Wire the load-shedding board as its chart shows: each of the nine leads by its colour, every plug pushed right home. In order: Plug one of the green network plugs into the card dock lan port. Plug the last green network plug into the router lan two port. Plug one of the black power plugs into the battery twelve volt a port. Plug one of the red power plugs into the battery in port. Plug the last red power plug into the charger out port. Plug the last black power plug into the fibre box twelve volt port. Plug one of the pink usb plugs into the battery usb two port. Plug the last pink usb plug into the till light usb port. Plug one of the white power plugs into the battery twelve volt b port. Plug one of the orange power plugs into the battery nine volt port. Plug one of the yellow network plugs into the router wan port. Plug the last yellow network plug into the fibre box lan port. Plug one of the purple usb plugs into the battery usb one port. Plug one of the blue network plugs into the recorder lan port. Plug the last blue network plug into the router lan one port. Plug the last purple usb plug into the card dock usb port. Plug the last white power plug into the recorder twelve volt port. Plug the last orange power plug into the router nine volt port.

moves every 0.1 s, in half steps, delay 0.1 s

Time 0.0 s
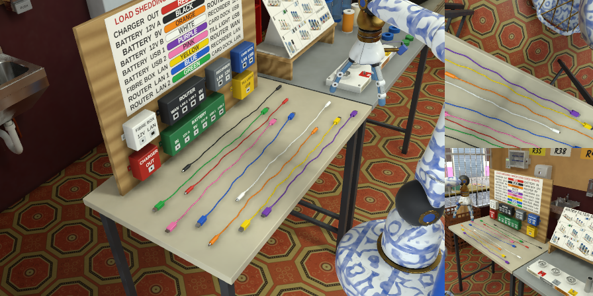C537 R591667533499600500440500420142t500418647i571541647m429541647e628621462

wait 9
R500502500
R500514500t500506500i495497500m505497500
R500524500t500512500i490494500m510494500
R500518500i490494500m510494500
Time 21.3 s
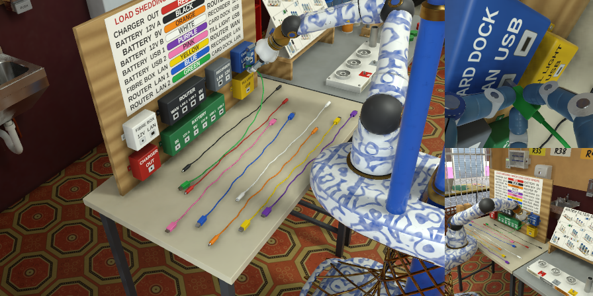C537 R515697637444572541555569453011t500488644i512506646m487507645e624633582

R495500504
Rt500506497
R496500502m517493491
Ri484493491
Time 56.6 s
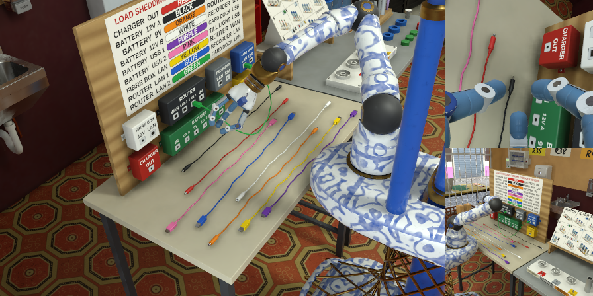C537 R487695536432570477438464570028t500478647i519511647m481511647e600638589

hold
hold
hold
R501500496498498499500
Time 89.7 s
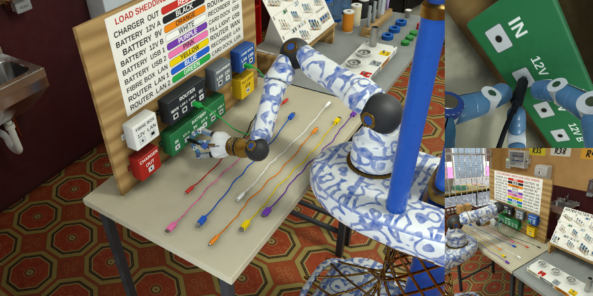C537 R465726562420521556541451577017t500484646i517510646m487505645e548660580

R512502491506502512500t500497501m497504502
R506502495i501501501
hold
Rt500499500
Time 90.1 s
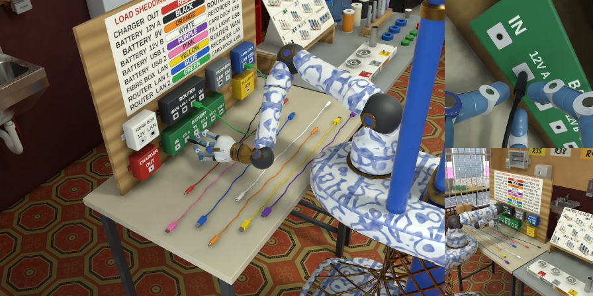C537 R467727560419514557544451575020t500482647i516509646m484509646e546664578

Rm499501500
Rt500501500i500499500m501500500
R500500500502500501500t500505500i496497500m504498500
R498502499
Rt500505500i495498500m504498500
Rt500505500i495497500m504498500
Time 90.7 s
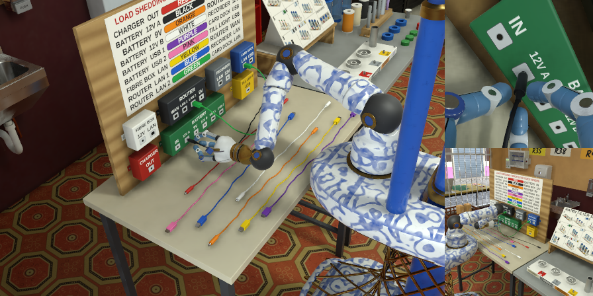C537 R467727560419513557545451575015t500485647i514508647m486508647e545665578

R500500500t500505500i495497500m504498500
R497500500t500505500i495497500m504497500
Rt500505500i495497500m505497500
R499498502t500503500i499500500m502499500
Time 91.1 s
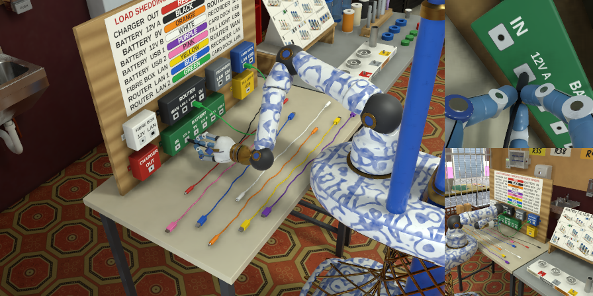C537 R467727560419513557545451575005t500490647i509505647m490506647e545665578

R498496503t500507497i491495495m509495495
R496494505t500513493i483490489m516491490
R494494505t500517490i478487485m521488485
R492494507i479488486m521488486
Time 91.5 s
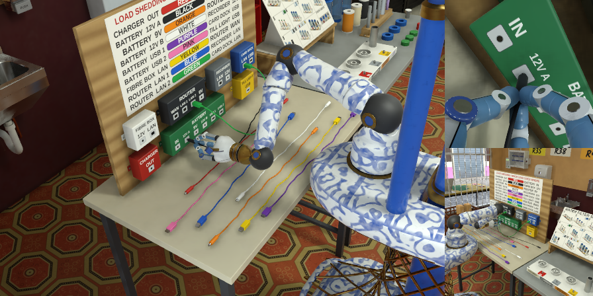C537 R467726560419513557544451575002t500492647i507504647m491505647e545664578

R490496510
R486500512e503504502
R483502512e504504505
R479502514
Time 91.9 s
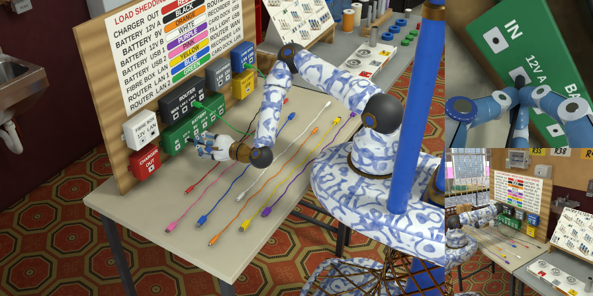C537 R466725560419513557544451575001t500493646i506503647m491505647e546664578

R479502514
hold
hold
R489502511t500515492i481489487m520488487
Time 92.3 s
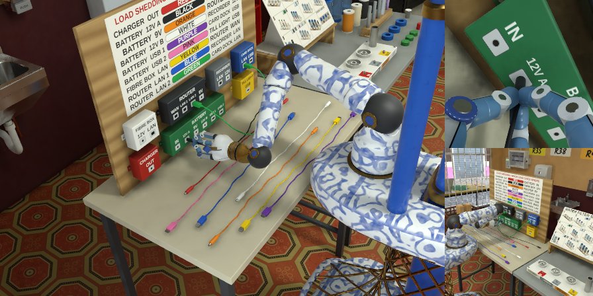C537 R465726561419513557544451575001t500493646i506503646m491505647e546664578

R491502508t500507495i489494492m512493492
R496500505t500494499i503502498m499500498
R502500501t500486500i512507500m490505500
R509498494t500486501i513509501m489507501
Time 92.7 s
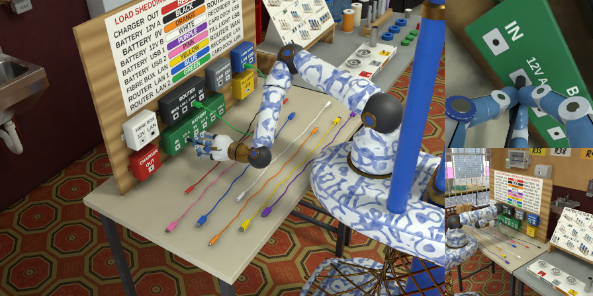C537 R465726561419513557545451575002t500491646i507503646m491505646e546664579

R517496488t500489501i512508501m490507501
R526492482498502499500t500496500i505504500m495503500
R534486478494506501500i501501500m499501500
R541474479486514505500t500501500
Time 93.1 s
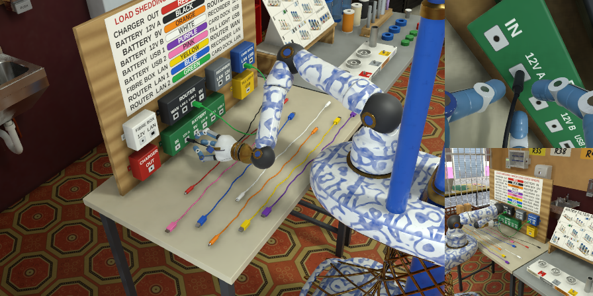C537 R469725558419514557545451575029t500477647i520511646m481511646e546664579

R547462481478524506500
R549456489468534508500
R548454496463540512500e503502502
R549456505461544515500e497452485
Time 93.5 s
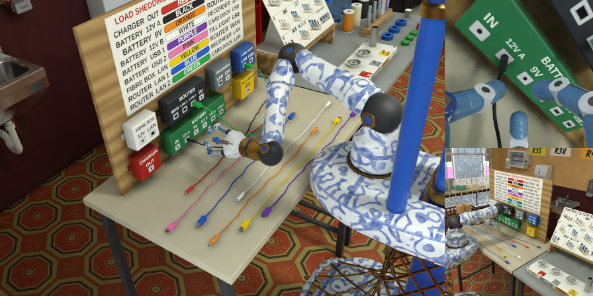C537 R479718555429521567559466573028t500478647i519511646m481511647e547665580

R551456509459546517500e499422474
R552458515461546518500e514428485
R552462525463548519500e528432493
R551464532465548519500e541428499
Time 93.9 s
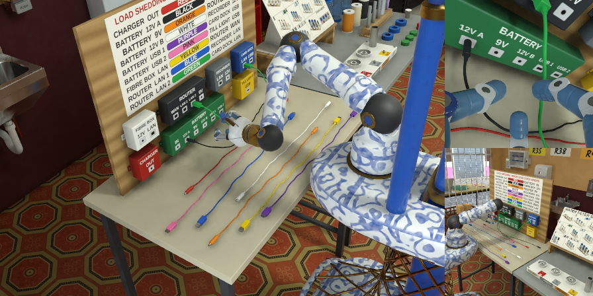C537 R491709557448536578582495557028t500478647i519511646m481511647e549652577

R553466536465546519500e557426501
R556470543467546520500e570420498
R555472547469546521500e580416491
R555472553470548523500e591416484
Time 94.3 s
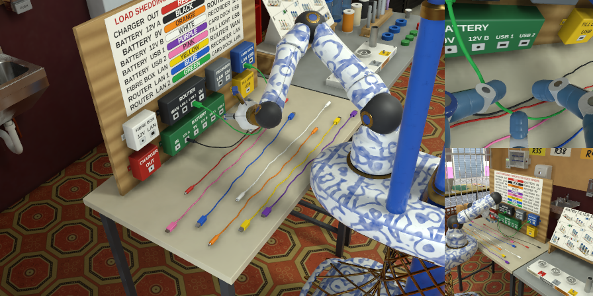C537 R503703565469550581595519525028t500478647i519511646m481511647e561636577

R558476559470548522500e594436492
R559478565472548524500e597468511
R558482572473548522500e596494523
R557486577476550522500e593508526
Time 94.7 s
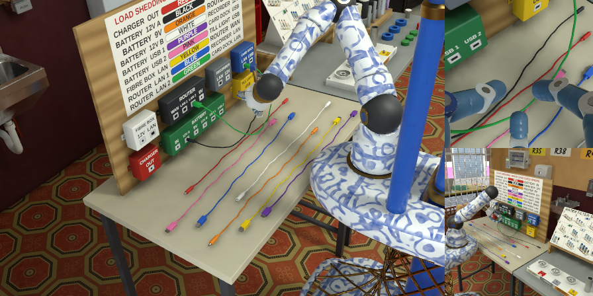C537 R516698577486564576591538485028t500478647i519511646m481511647e582623576

R556488578477550523500e589516523
R556492581477550523500e584520519
R557496584480552523500e576522516
R551502585481552521500e565526514
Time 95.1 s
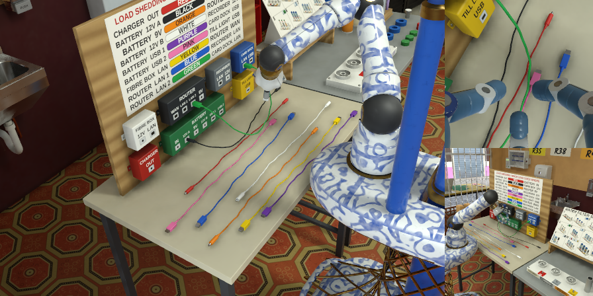C537 R529696594501576565570546445028t500478647i519511646m481511647e602626582

R548508585481552521500e555530514
R544514587483552522500e543532516
R540520586483554522500e533534516
R534530584484556521500e518538519
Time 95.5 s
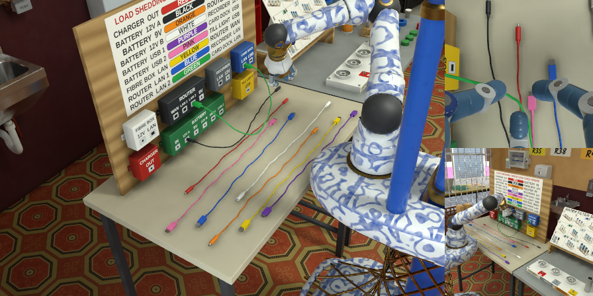C537 R540698613510586550535544417028t500478647i519511646m481511647e615633585

R526538581484556521500e509542522
R517546576485554519500e496546525
R508554572485556519500e487552527
R494564564485556519500
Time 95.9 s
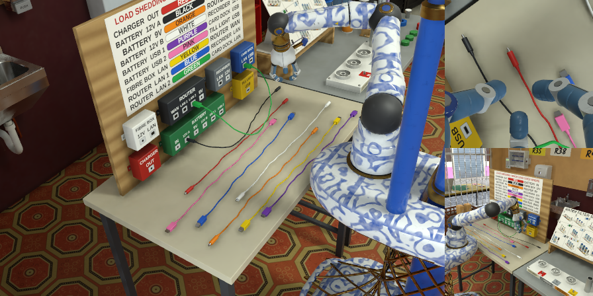C537 R547706630514593533490534407028t500478647i519511646m481511647e617642590

R487572556487552517500
R484570541489542514500
R485560526494532511500
R487542513498518506500
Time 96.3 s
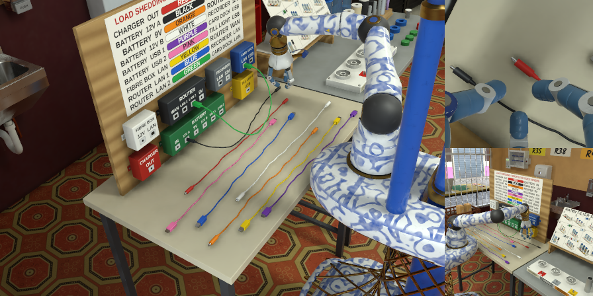C537 R545721642511598517451520415028t500478647i519511646m481511647e611654595

R492522504500506503500
R497508500
hold
R500500500500500500500
